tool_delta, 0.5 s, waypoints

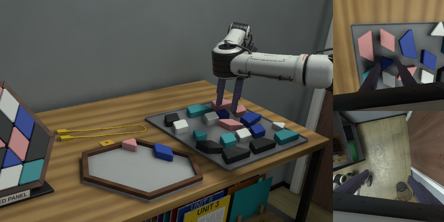R 968 466 1801, 0 100 0, 93 0 38, 128. L 283 637 1589, 0 100 -1, 74 -1 -68, 53. Base. Camera 692, 4 39 92, 99 -11 0

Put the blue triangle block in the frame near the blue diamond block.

R500500500 L500497523501501502500 B500500500
